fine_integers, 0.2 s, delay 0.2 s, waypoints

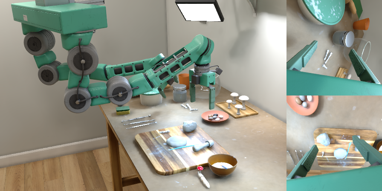R 430 -441 158, 0 0 -100, -1 -100 0, 104. L 540 -89 109, 56 38 -73, 80 -1 60, 95. Base. Camera -566 -1474 719, 53 78 -34, 82 -58 -6
43004,-44112,15844,31366,-156,-49,10400,53973,-8886,10938,18359,20718,10482,9500,0,0,0

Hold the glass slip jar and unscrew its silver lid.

51170,-34536,17269,31407,-5,18,10400,56754,-8850,8976,24467,12817,17251,9500,8,41,0
